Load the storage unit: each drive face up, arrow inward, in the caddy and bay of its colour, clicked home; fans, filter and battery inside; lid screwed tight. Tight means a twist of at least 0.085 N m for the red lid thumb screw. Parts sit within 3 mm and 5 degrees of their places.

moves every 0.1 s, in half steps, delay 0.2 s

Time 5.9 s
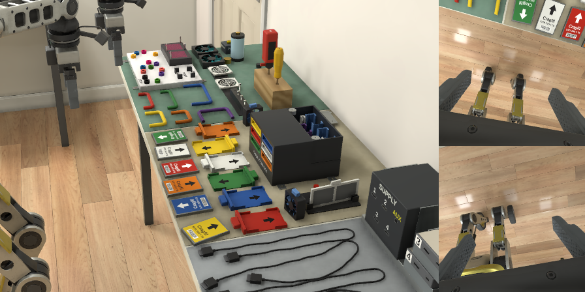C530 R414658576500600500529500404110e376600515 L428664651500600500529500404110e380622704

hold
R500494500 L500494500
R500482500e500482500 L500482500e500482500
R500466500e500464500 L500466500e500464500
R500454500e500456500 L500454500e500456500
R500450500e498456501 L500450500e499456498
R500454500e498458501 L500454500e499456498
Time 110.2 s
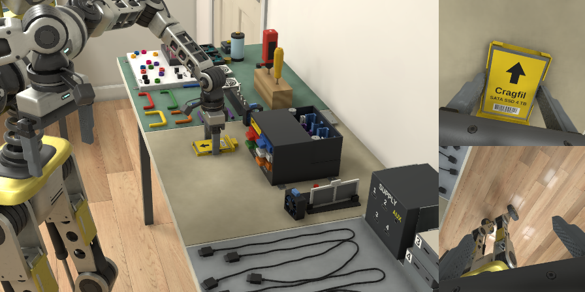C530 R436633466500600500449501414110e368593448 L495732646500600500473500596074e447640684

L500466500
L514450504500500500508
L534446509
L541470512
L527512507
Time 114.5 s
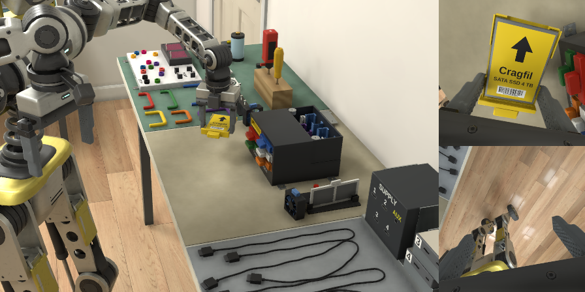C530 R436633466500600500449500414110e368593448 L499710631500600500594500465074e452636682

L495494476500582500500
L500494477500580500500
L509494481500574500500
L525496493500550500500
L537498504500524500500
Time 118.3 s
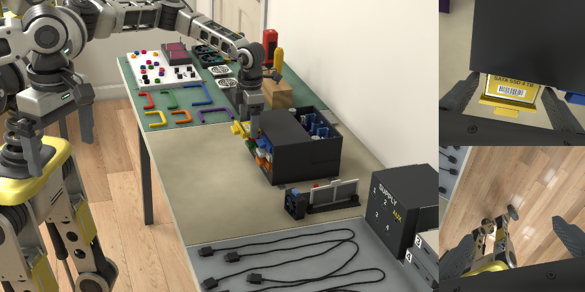C530 R436633466500600500449501414110e368593448 L521708629500600499526499403089e464639672

L482500497507500481500
L473498493508500471500
L469496492509500466500
L469496492509500466500
L475498490508498469500
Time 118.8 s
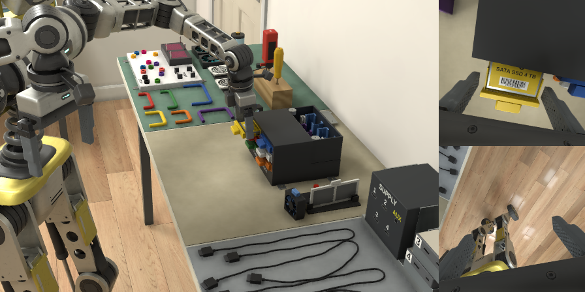C530 R436633466500600500449501414110e368593448 L518708628513599504526501404089e460638676

L479500493504498478500
L488500495503500487500
L496498499
hold
hold
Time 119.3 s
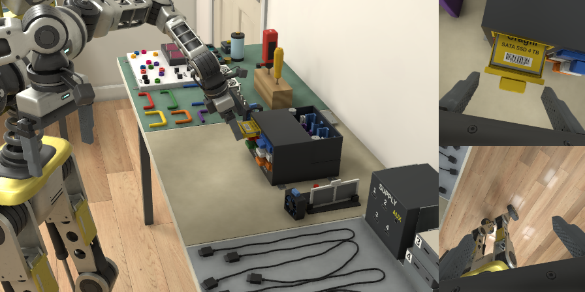C530 R436633466500600500449501414110e368593448 L511707626537592510527500404089e455638680

hold
L500500500500500500460
L500500500500500500460
L500500500500500500460
L500500500500500500474
hold
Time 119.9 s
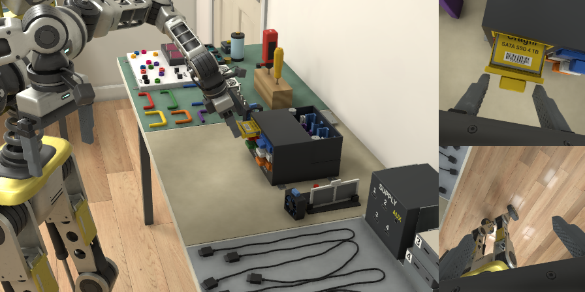C530 R436633466500600500449500414110e368593448 L511707626537592510527500404049e455638680

hold
L504500501
L518500505
L536500509
L545502512
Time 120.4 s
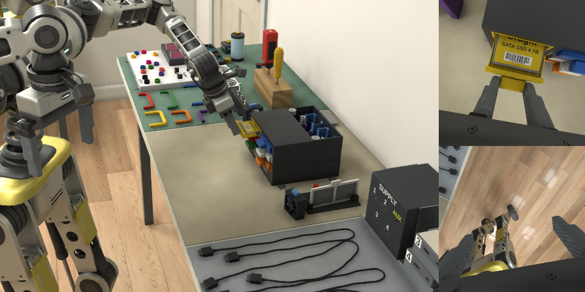C530 R436633466500600500449501414110e368593448 L512707627537592510527500404034e455638680

L545502512e516494489
L536502511e512492492
L530500510e509498493
L525500508e503504497
L529502508
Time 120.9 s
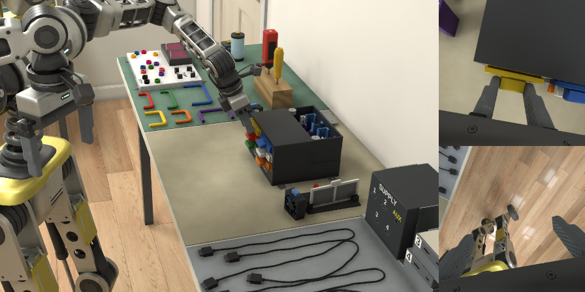C530 R436633466500600500449501414110e368593448 L522707629536593510527500404034e458637678

L532502510
hold
hold
L521502507
L512502505
L503502503
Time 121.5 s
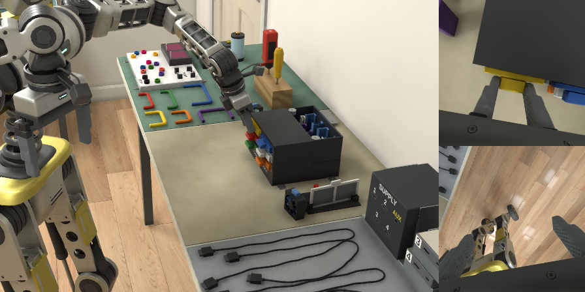C530 R435633466501600501449501414110e368593448 L522707629534593510527500404034e459637677

L496502501
L496502499
hold
hold
L496502499499500498514
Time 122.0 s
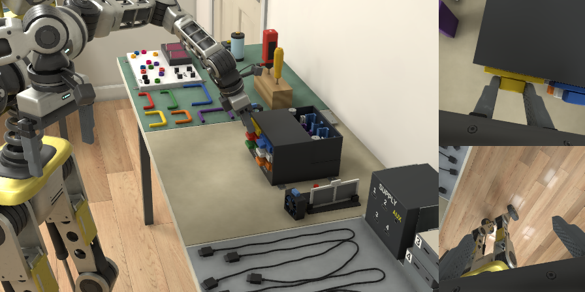C530 R436633466500600500449501414110e368593448 L522707629537592510527500404034e458637678

hold
hold
hold
L489498497
L471494492
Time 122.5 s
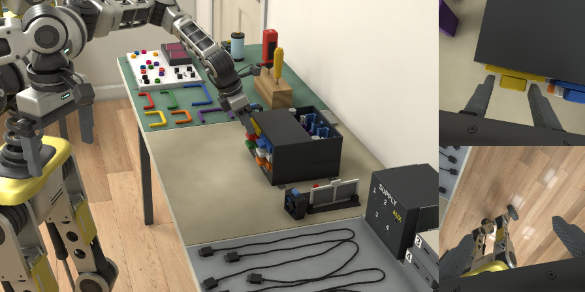C530 R436633466500600500449501414110e368593448 L521707629537592510527500404048e458637678

L457478489
L453452488
L464440489
L484444494
L496462499501500502500
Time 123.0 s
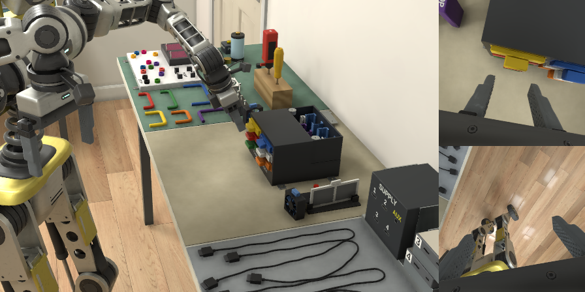C530 R436633466500600500449500414110e368593448 L513702627538592510527500404048e454635681

L502482499
hold
L500500500
hold
B504500499
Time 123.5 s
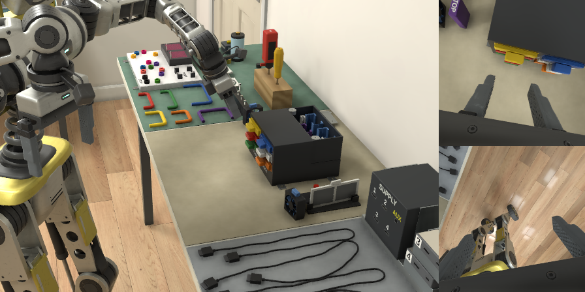C530 R436633466500600500449500414110e368593448 L511693626537592510527500404048e453633682

B516500495
B532500490
B545499487
B552499485
B552499484
B545500486
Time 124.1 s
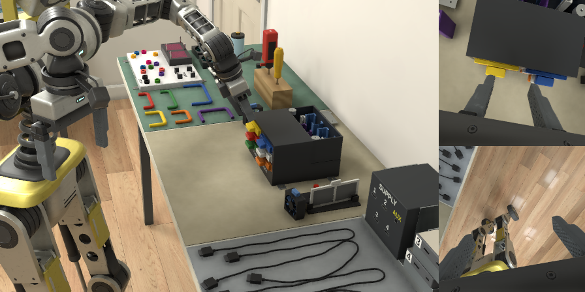C530 R445633462501600500446501416110e376593445 L524693620538592509524500403048e468633677

B532500490
B515500495
hold
hold
hold
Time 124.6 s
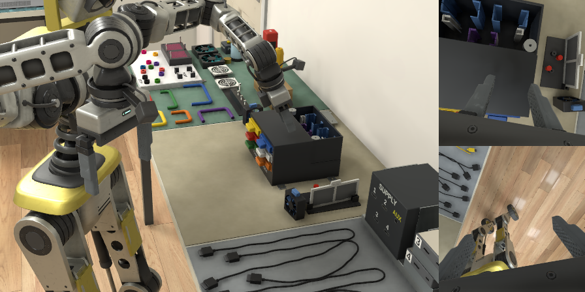C530 R461633454500600501443500418110e391593440 L547694608537592508520500402048e493633668

hold
hold
hold
hold
hold
L501504483499498504500
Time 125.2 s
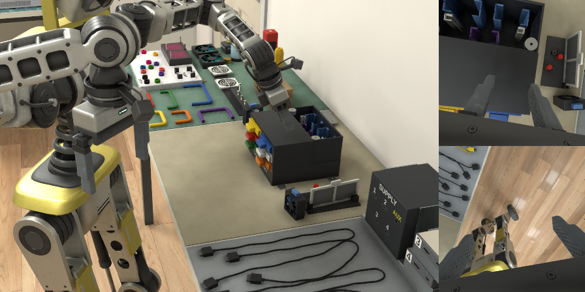C530 R460633454500600500443501418110e390593440 L545693609538592508520500402048e492633668

L502508462496494509497
L503514437494490514500
L505518420491488519497
L506522409491488521500
L503522408492486523500
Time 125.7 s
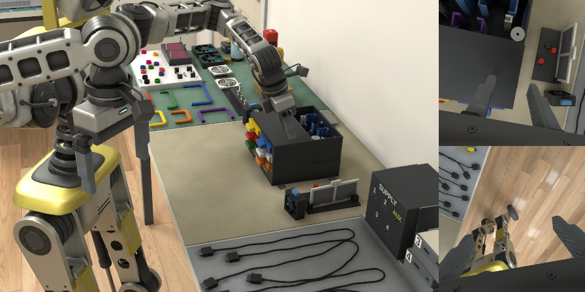C530 R460633454500600500443500418110e390593440 L546695599530595506525498403042e498636662

L503522408492486523500
L506522409494486522496
L505530413496488522500
L504538424495490518500
L501542452495492512500
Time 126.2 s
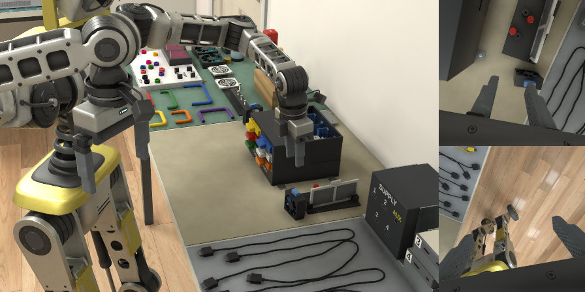C530 R460633454500600500443500418110e390593440 L548702574508600502538499408038e513642641

L500538479
L500524494
hold
L500500500500500500500
hold
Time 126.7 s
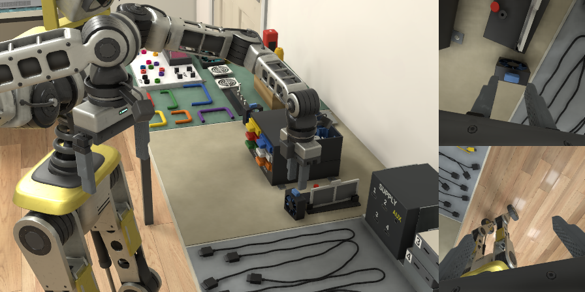C530 R460633454500600500443500418110e390593440 L548710565500600500542500409038e516647629

L501502502
L500514500
L500526500
L498530501
L498526501
L501520502
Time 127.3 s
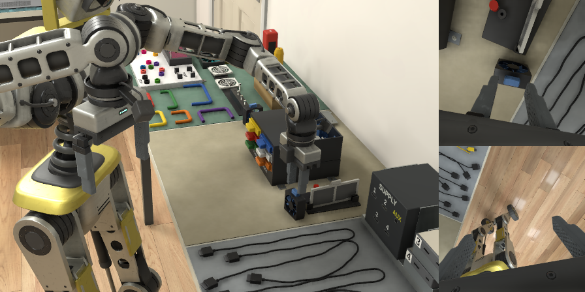C530 R460633454500600500443501418110e390593440 L548714565500600500543500409038e516649628

L502512499
L500506500
hold
L500500500500500500473
hold
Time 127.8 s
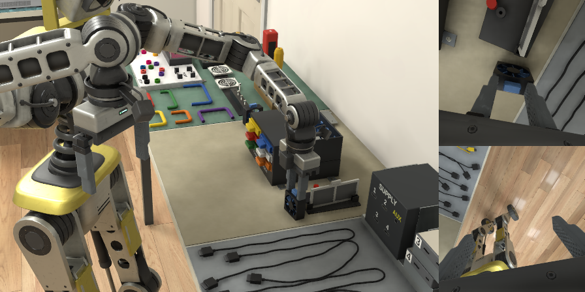C530 R460633454500600500443501418110e390593440 L548718565500600500542500409038e515651628

hold
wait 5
L498498501
hold
hold
hold
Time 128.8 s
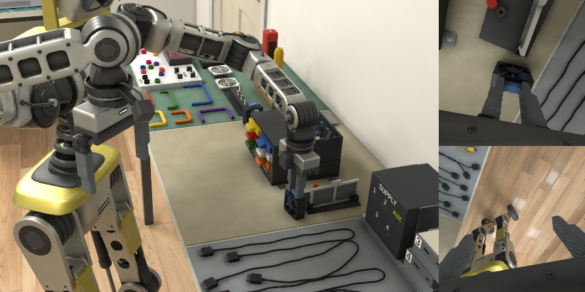C530 R460633454500600500443501418110e390593440 L548718565500600500542500409023e515651628

L502478499
L501454502500498500500
L504430515500482500500
L509416533500462500500
L514418552500440500500
L518430564501426502500
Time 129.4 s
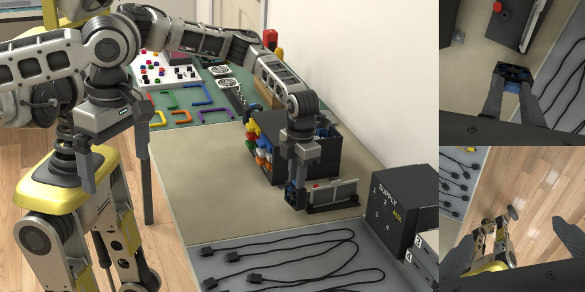C530 R460633454500600500443501418110e390593440 L548709566500600500547500412023e516647630

L519436569501420502500
L519436569500420500500
L519436569500420500500
L519436569500418500500
L519440569500418500500
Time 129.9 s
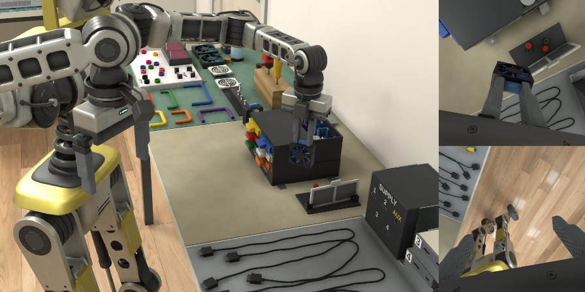C530 R460633454500600500443501418110e390593440 L553689583500600500592500460023e512639643

L519446569500418500500e484472531
L520458571500420500500
L520474573502420499500
L520490573501418502500
L521502575500418500500
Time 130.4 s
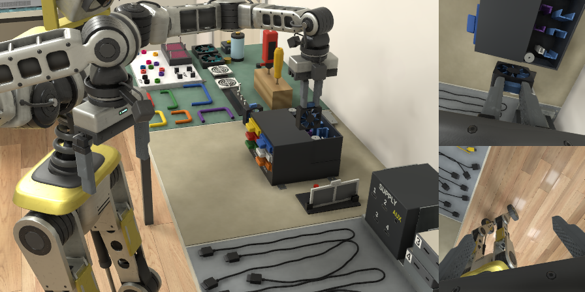C530 R460633454500600500443501418110e390593440 L558674602500600499594500535023e507632652

L521512575500420500500
L521516575502420499500
L521518575502420499500
L521520575500420500500
L519522576500420500500
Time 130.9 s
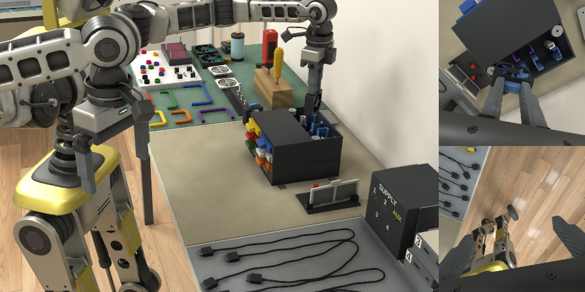C530 R460633454500600500443501418110e390593440 L563675623500600500543500590023e502632659

L517526570502426499500
L513534548502450499500
L506540523500474500500
L504528507
L501510502
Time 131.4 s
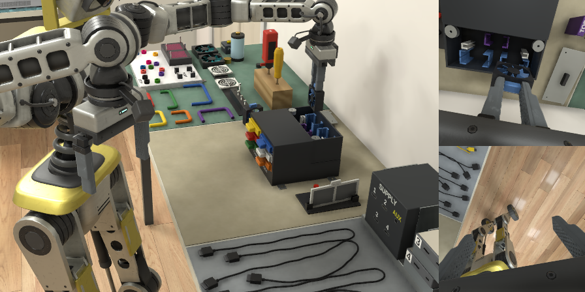C530 R460633454500600500443501418110e390593440 L568682641500600500477500597023e499633662

hold
hold
L499514498
L499528498
L499528498
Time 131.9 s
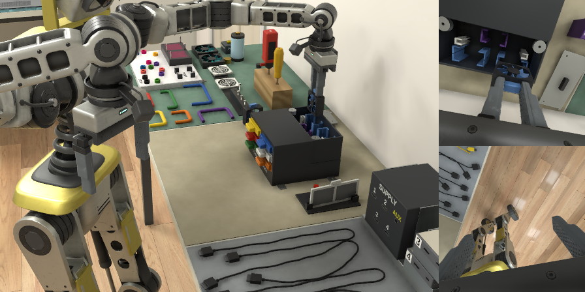C530 R460633454500600500443501418110e390593440 L569685642500600500474500596023e499634662

L499524498
L499524498
L500532500
L500546500
L500554500
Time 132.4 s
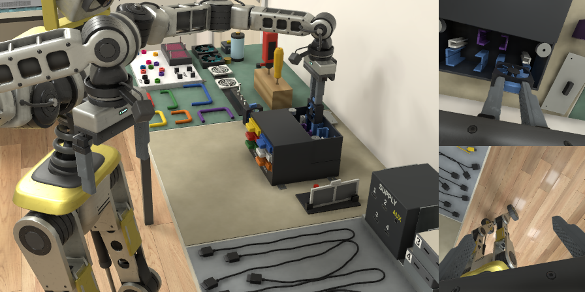C530 R460633454500600500443501418110e390593440 L568692641500600500474500596023e499636661

L500544500500502500500
L500528500
L500514500
hold
hold
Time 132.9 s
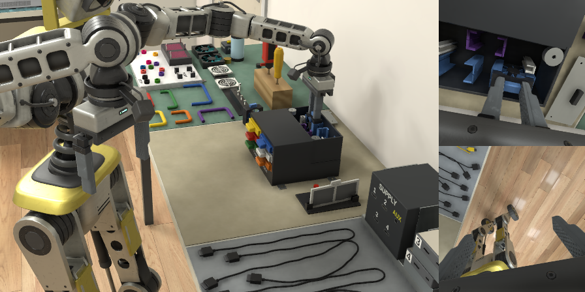C530 R460633454500600500443501418110e390593440 L568704641500600500474500597023e499640660

hold
L500500500500500500510
hold
hold
hold
L500488500
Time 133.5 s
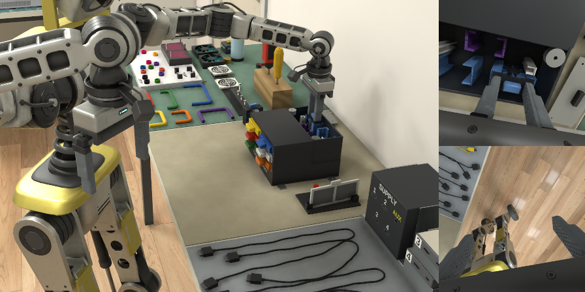C530 R460633454500600500443501418110e390593440 L568704641500600500474500597033e499640660

L500470500
L487462514500484500500
L465466537500458500500
L447480556500438500500
L439496565501428502500
